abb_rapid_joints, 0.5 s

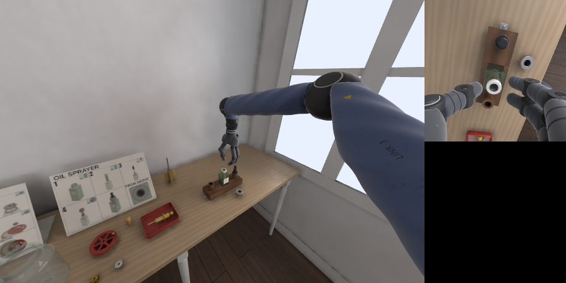R joints 112 -6 -121 62 -69 39 -83, 888 169 215, -8 4 -100, -49 -87 0, 40, tips 0 -32 176, 15 30 178, -15 30 178. Torso joints 717. Base. Camera 146 27 713, 85 28 -44, 31 -95 0
MoveAbsJ [111.6,-5.5,-121.4,61.8,-69.3,39.3,-82.5], vmax, fine, tool0;
g_MoveTo 40.0;
Set_thumb [0.0,-32.3,176.4];
Set_index [15.2,30.4,178.4];
Set_middle [-15.2,30.1,178.2];
Set_torso [716.5];
Set_base [0.0,0.0,0.0];

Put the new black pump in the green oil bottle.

MoveAbsJ [108.0,-5.8,-126.7,57.5,-65.7,35.1,-87.1], vmax, fine, tool0;
g_MoveTo 35.2;
Set_thumb [0.0,-29.3,176.3];
Set_index [15.2,27.9,177.9];
Set_middle [-15.2,28.3,178.7];
